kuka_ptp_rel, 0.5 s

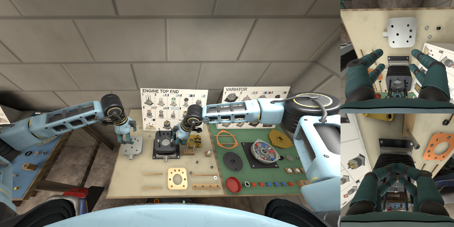R joints 85 33 -113 107 -97 52 70, 402 -35 953, -1 28 -96, -100 -8 -1, 0, tips 19 -6 130, 19 6 129, -19 11 132, -19 -10 132. L joints 66 58 -81 119 -107 86 60, 399 206 1004, -1 0 -100, 100 -1 -1, 57, tips 19 37 131, 19 -37 131, -19 -37 131, -19 36 131. Torso joints 833. Base. Head 0 52. Camera 130 1 1526, 62 0 -79, 0 -100 0

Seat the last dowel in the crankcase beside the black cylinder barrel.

R: PTP_REL {A1 -0.91, A2 -0.36, A3 -0.33, A4 -0.94, A5 -0.59, A6 -0.66, A7 -0.29}
R: SET_thumb({thumb_x 0.0, thumb_y 5.1, thumb_z -2.5})
R: SET_index({index_x 0.0, index_y -8.6, index_z -3.3})
R: SET_middle({middle_x 0.0, middle_y -7.5, middle_z -4.0})
R: SET_ring({ring_x 0.0, ring_y 7.7, ring_z -4.0})
L: GRIP(57.4)
